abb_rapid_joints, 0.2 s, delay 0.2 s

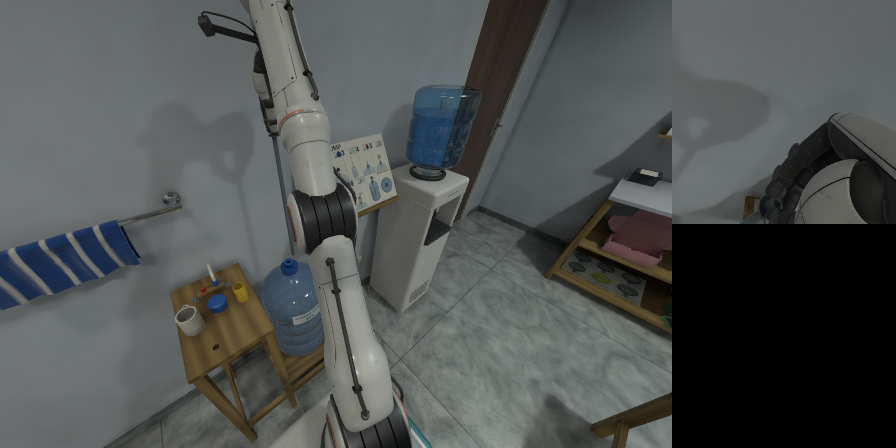R joints 16 30 17 -44 119 -36, 656 -162 542, 0 0 -100, 93 -37 0, 5, tips 22 52 176, 34 82 179, 9 76 178, -15 61 79, -31 59 72. Torso joints 396. Base. Camera 11 103 698, 64 -48 -60, -60 -80 0
MoveAbsJ [15.8,29.6,17.3,-44.0,118.7,-36.0], vmax, fine, tool0;
g_MoveTo 5.3;
Set_thumb [21.9,52.4,176.1];
Set_index [34.0,82.4,178.6];
Set_middle [9.2,75.6,177.8];
Set_ring [-14.7,61.0,79.4];
Set_little [-31.2,59.3,72.4];
Set_torso [396.5];
Set_base [0.0,0.0,0.0];

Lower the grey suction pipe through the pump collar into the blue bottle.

MoveAbsJ [15.3,28.3,19.5,-43.6,117.5,-34.9], vmax, fine, tool0;
g_MoveTo 0.0;
Set_thumb [24.3,63.7,173.4];
Set_index [31.8,72.4,175.1];
Set_middle [9.3,75.0,177.6];
Set_ring [-15.0,61.5,78.6];
Set_little [-30.0,58.4,72.9];
Set_base [0.0,-0.1,0.0];
